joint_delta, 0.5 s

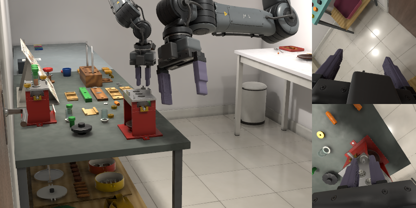R joints 49 51 -109 119 -51 -45 101, 205 -218 178, 0 0 -100, -70 72 0, 26. L joints 12 26 -1 92 2 -92 11, 527 493 327, 18 44 -88, 29 -88 -38, 94. Torso joints 707. Base. Camera 1137 1326 593, -52 -81 -27, -84 54 0

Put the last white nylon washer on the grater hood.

R500655492514601557281507 L500500500500500500500500 B500500500
